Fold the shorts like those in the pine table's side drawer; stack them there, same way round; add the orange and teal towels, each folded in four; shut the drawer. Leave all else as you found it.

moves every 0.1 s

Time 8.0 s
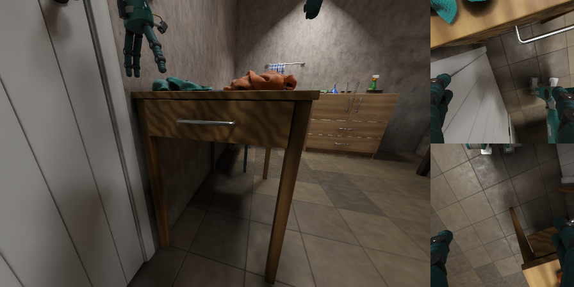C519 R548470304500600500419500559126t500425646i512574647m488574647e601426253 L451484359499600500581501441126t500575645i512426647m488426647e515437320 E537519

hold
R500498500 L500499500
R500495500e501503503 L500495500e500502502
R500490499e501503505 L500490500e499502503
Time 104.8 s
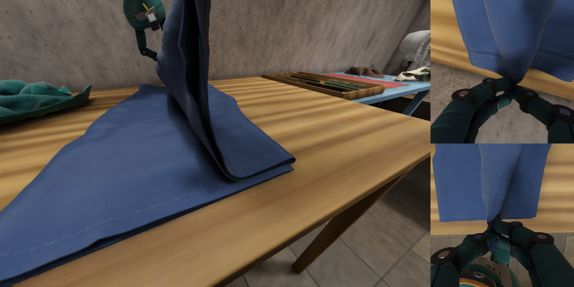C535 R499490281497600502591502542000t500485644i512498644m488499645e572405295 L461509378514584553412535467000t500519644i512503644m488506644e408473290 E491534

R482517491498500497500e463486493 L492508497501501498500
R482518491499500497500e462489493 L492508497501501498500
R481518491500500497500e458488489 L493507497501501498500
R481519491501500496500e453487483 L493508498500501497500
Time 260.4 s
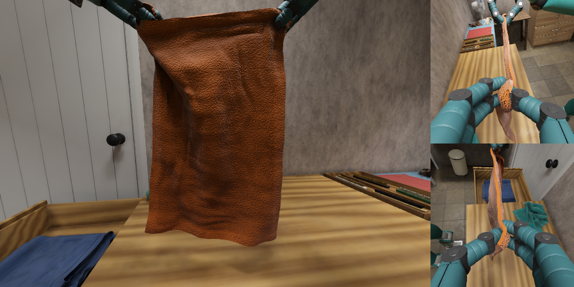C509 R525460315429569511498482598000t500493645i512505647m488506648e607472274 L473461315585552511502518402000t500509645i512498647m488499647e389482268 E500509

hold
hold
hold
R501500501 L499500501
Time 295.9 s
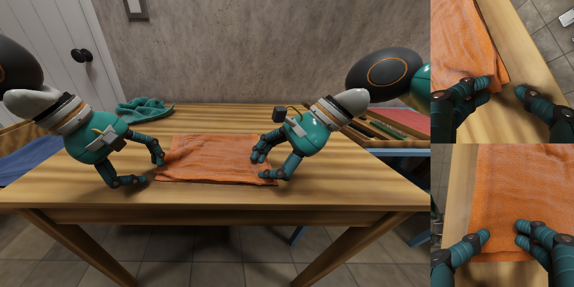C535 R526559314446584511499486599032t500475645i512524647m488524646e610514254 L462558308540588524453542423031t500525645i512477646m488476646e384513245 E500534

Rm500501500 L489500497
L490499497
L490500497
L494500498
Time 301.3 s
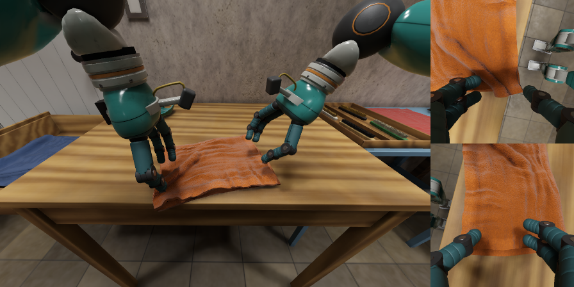C535 R524548319454589501477487597054t500464645i512535646m488535647e604505265 L477547298513599502520499402054t500536645i512465646m488465646e403506268 E500534

R494492514501484493500 L512494503501484497500
R493494513501485493500 L512495502500484497500
R493494513501485494500 L512494502500484497500
R493493513500485494500 L511494502501484498500
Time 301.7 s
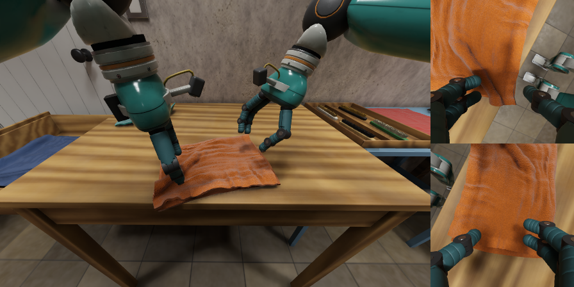C535 R522544325463593493454489588055t500464645i512535646m488535647e595499275 L482544300515599506543499410054t500536645i512465646m488465646e407507269 E500534

R493494513500485493500 L511495502501484498500
R493493513501485493500 L511494503501484498500e507497505
R493494513501485493500 L512494503500484497500e505491508
R493494513501485493500 L512494503500484497500e506493507
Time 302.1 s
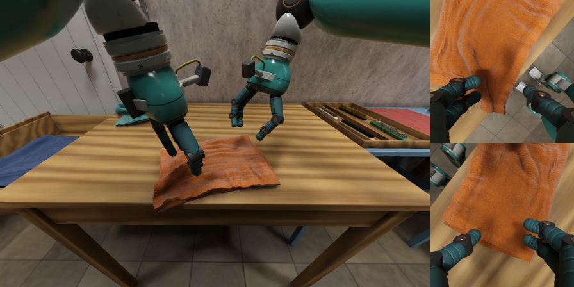C535 R519542330475596486435494575055t500464645i512535646m488535647e583493282 L487542301516598511563498423054t500536645i512465646m488465646e410506272 E500534

R493495513500485493500 L511495502500483498500
R493493514500485494500 L511494502501483498500
R493493513501485494500 L512494502501484497500
R493494512501486493500 L511494502501485498500e509497505
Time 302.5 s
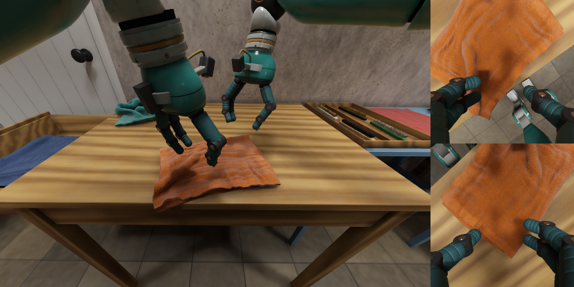C535 R516539336488598482419500559055t500464645i512535646m488535647e570486287 L492539302517597515580496441054t500536645i512465646m488465646e415507273 E500534

R494495510501488494500 L509495501501488498500e506492506
R496496508501491496500 L506497501500491499500e503492505
R498499504 L504499501500495499500e502496503
hold
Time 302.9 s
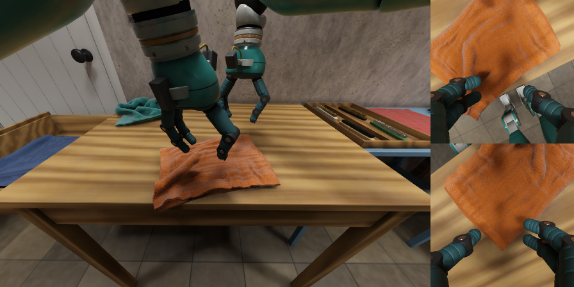C535 R515538339497598482412505548055t500464645i512535646m488535647e561481288 L495538303516597518588494453054t500536645i512465646m488465646e417504275 E500534

R500500500500500500500 L500500500
hold
hold
B500500501
B502497508
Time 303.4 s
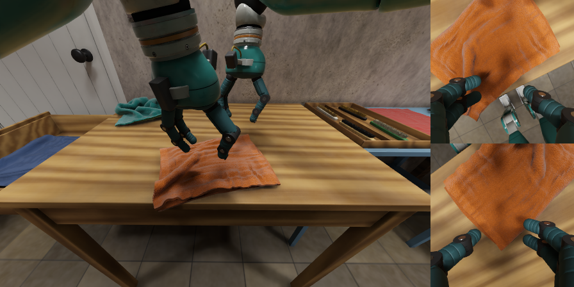C535 R515537339497598482412505548055t500464645i512535646m488535647e561481289 L495538303516597519588494452054t500536645i512465646m488465646e416504275 E500534

B505492521
B509486536
B512481550
B515477561
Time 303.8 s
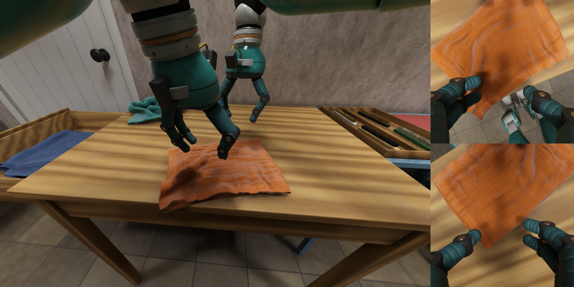C535 R515537339497598482412505548055t500464645i512535646m488535647e561481289 L495538303516597519588494452054t500536645i512465646m488465646e417504276 E500534

B517474568
B518473571
B518473572
B517474570
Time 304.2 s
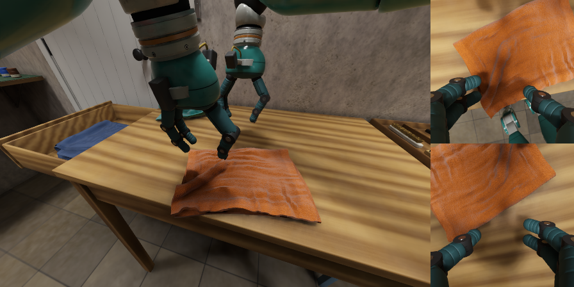C535 R515538339497598482412506548055t500464645i512535646m488535647e560481289 L495538303516597519588494452054t500536645i512465646m488465646e416504275 E500534

B516476563
B513480553
B510485541
B506490527
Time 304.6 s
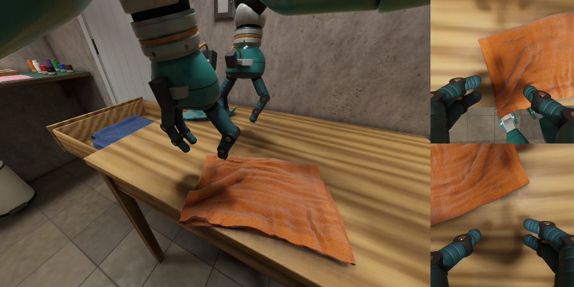C535 R515538339497598482412506548055t500464645i512535646m488535647e560481288 L495538303516597518588494452054t500536645i512465646m488465646e416504275 E500534

B503495512
hold
hold
hold
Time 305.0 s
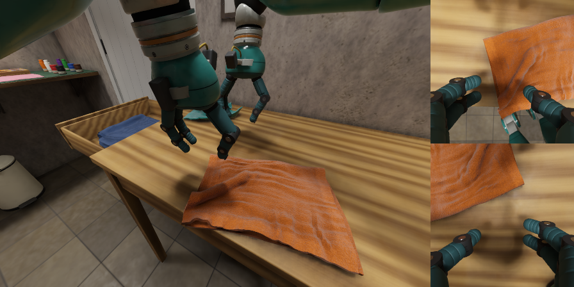C535 R515538339497598482412506548055t500464645i512535646m488535647e561481289 L495538303516597518588494452054t500536645i512465646m488465646e416504275 E500534

hold
hold
R498502497501498500500 L495501497501500499500
R495504492501497499500 L490502494501500498500
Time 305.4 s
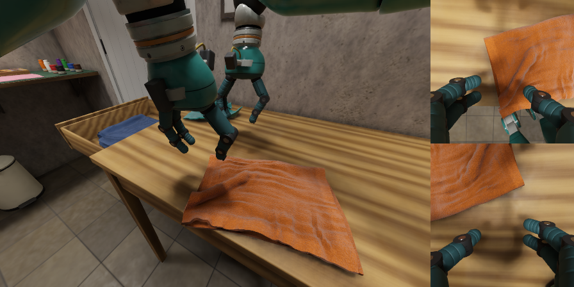C535 R514538338497599483411505546055t500464645i512535646m488535647e561482288 L493538302517597519588494452054t500536645i512465646m488465646e415505275 E500534

R491507488502495499500 L483504492502499497500
R489508485503493499500 L479505490502499496500
R489509484503492498500 L477506488502499495500
R489509484502492498500 L477506488503499495500
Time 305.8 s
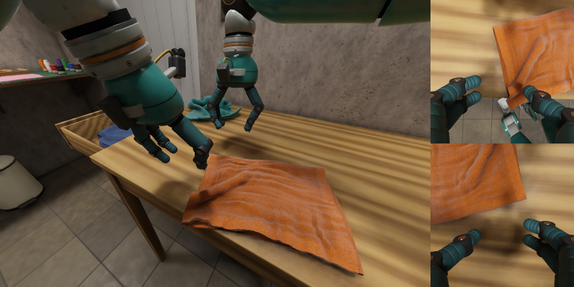C535 R510542332501599487407506537055t500464645i512535646m488535647e563485288 L485540297523595523588490453054t500536645i512465646m488465646e405508268 E500534

R488510484502493499500 L477505488503500495500
R488510484503493499500 L479505489503500495500
R489510485503492498500 L483504491502499496500
R490512486502492498500 L487504493501499498500
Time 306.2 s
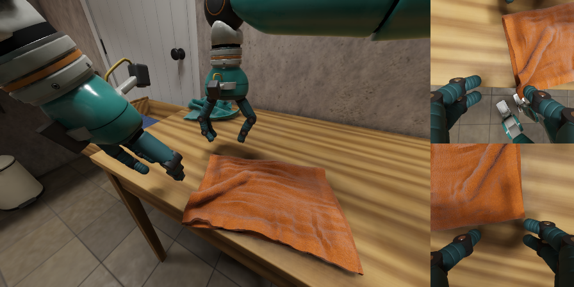C535 R505546325505600491404507526055t500464645i512535646m488535647e564489287 L477542293528592527588486454054t500536645i512465646m488465646e393510258 E500534

R492514488502494499500 L493502497
R493517489
R494519490501499500500 L500500500500500500500
R494519492
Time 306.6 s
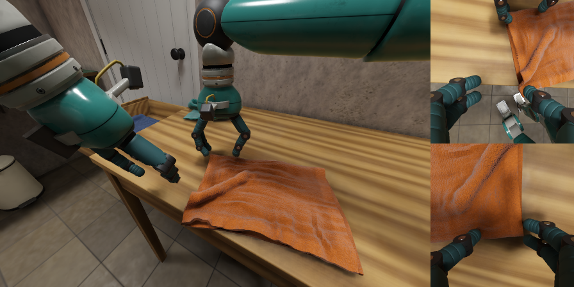C535 R502554321506600494403507522055t500464645i512535646m488535647e563493285 L476542293529592527588486454054t500536645i512465646m488465646e391510255 E500534

R495516494
R498513497
R499507499
hold
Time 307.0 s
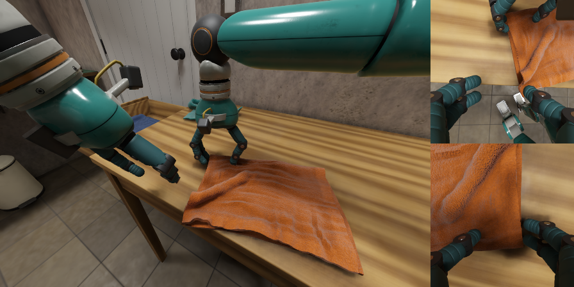C535 R501558320506600494403507522055t500464645i512535646m488535647e562496284 L475542293529592527588486454054t500536645i512465646m488465646e391510255 E500534

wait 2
R500501500
R501502500
R501503499
R500503499
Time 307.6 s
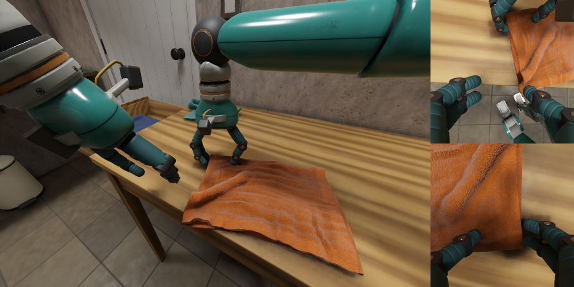C535 R501559319506600494403507522055t500464645i512535646m488535647e562496284 L476542293529592527588486454054t500536645i512465646m488465646e391510255 E500534

R500503500
R500503500
R500503500
R500503500
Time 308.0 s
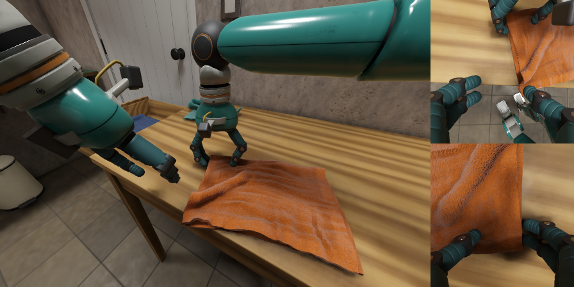C535 R501560319506600494403507522055t500464645i512535646m488535647e562497284 L476542293529592527588486454054t500536645i512465646m488465646e391510255 E500534

R501504500
R501504499
hold
Rt500500501
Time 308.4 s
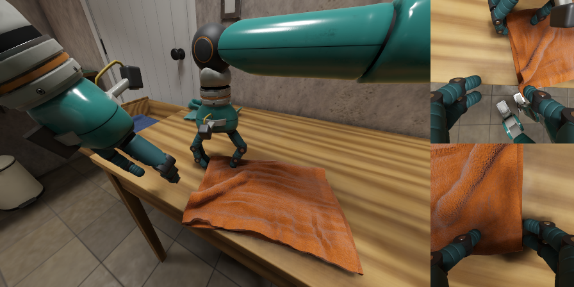C535 R501560319505600494403506522055t500464645i512535646m488535646e562497284 L476543293529592527588486454054t500536645i512465646m488465646e391510255 E500534

hold
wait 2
Rt500505500i500495500m500495500
hold
Rt500505500i500495500
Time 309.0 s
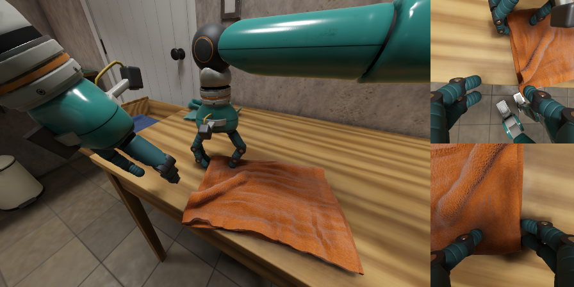C535 R501560319505600494403506522050t500466646i512532647m488533646e562497284 L476543293529592527588486454054t500536645i512465646m488465646e391510255 E500534

Rt500506499i500495500m500495500
R500502500i500495500
Rt500506500i500495500m500495500
Ri500495500
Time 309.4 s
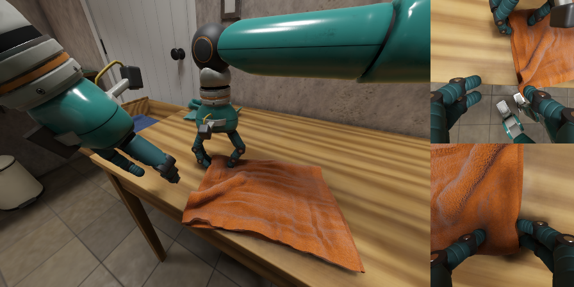C535 R501560319506600494403507522041t500470646i512526647m488530646e562497284 L476542293529592527588486454054t500536645i512465646m488465646e391510255 E500534

Rt500505500i500495500m500495500
Rt500506500i500495500m500496500
Ri500495500m500496500
Rt500506499i500495500m500496500
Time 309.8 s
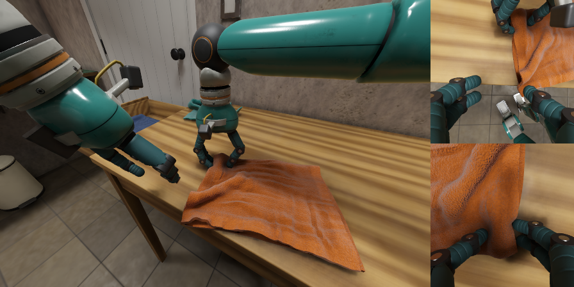C535 R501560319506600494403507522033t500473646i512521647m488525646e562497284 L476542293529592527588486454054t500536645i512465646m488465646e391510255 E500534

R499503500t500501499i500495500m500496500
Ri500495500m500496500
Ri500495500m500496500
R500502500i500495500m500496500
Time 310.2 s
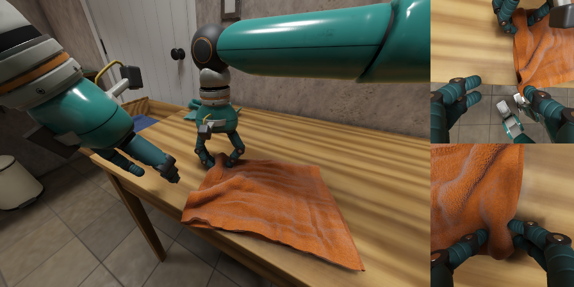C535 R501561319506600494403507522029t500472645i512515647m488521646e562497284 L476542293529592527588486454054t500536645i512465646m488465646e391510255 E500534

Rt500499500i500495500m500496500
Ri500495500m500496500
Ri500494500m500496501
R500503500i500494500m500496501
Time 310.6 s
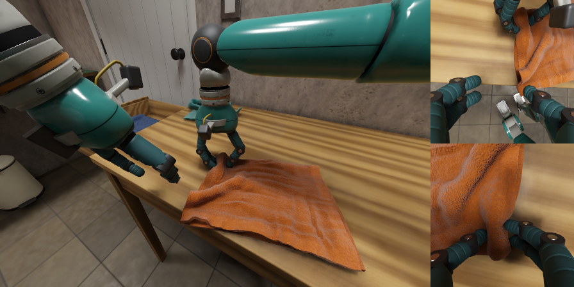C535 R501561319506600494403507522024t500472645i512510647m488517647e562497284 L476542293529592527588486454054t500536645i512465646m488465646e391510255 E500534

Ri500494499m500495500
Ri500494500m500494500
Ri500494500m500494500
Ri500494500m500495500
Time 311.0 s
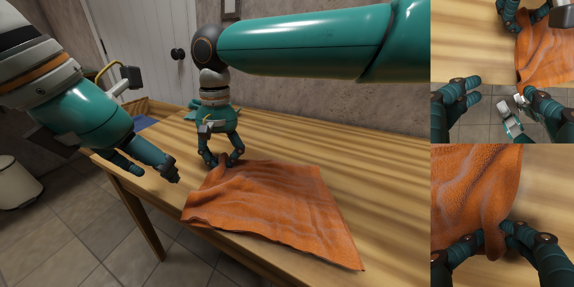C535 R501561319506600494403507522019t500471645i512504648m488511647e562497284 L476542293529592527588486454054t500536645i512465646m488465646e391510255 E500534

R501502500t500499500m500494499
Rm500494500
Rm500495500
R501503500m500495500
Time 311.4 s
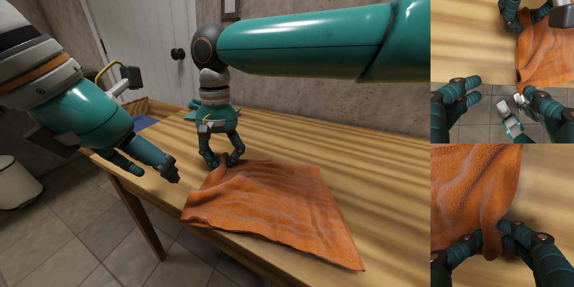C535 R501561319506600494403507522016t500471645i512502648m488505647e562497284 L476542293529592527588486454054t500536645i512465646m488465646e391510255 E500534

Rm500499500
Rt500510498i500490495m500492496
Rt500521494i500483491m500485492
Rt500528490i500479487m500481489
Rm500484491
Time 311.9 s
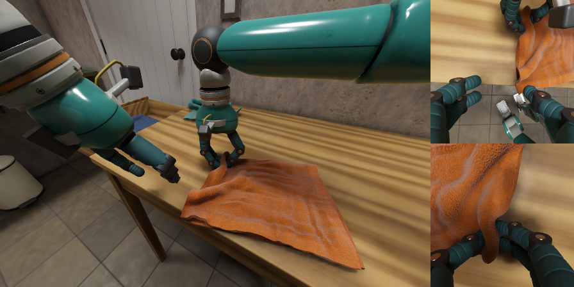C535 R501561319506600494403507522005t500476644i512497645m488499644e562497284 L476542293529592527588486454054t500536645i512465646m488465646e391510255 E500534

Rm500484491
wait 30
R500502500
R501500501
R503498503499500501500
R505497507
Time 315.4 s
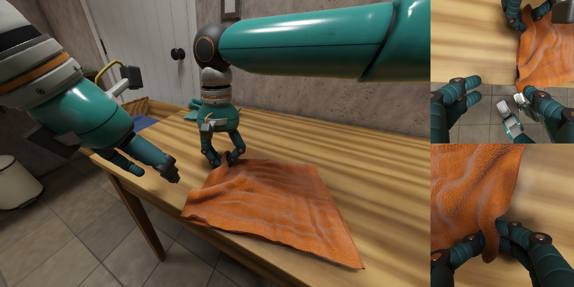C535 R502560320506600493403507522004t500476644i512497645m488499645e562497284 L476542293529592527588486454054t500536645i512465646m488465646e391510255 E500534

R506497510498501502500t500524490
R507498510497503502500
R507499510496503501500
R507499510496503501500 L503501501
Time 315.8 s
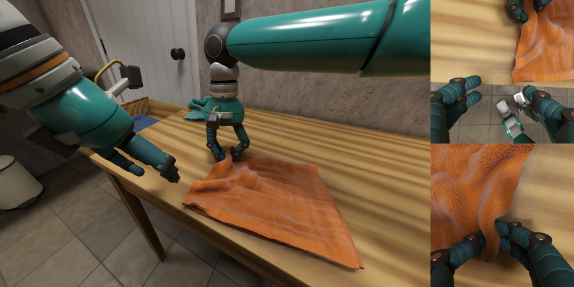C535 R505559324503599488403506525004t500477644i512497645m488499645e562496285 L476542293529592527588486454054t500536645i512465646m488465646e391510255 E500534

R507499510496504501500 L507502503499500501500
R507500510496504501500 L512503506498499502500
R507500510496503502500 L515503507497498503500
R507500511496503502500 L516503508497498504500
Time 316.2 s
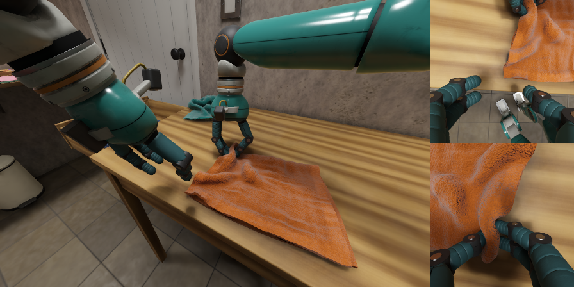C535 R508559329500598482405506530004t500477644i512498645m488499645e560494285 L481544295525594525589488456054t500536645i512465646m488465646e397511260 E500534

R507501511496504501500 L516503508498499504500
R507501510496504501500 L516504508498499503500
R507500510496504501500 L516504507498498503500e520497514
R507500510496504501500 L517503507498498503500
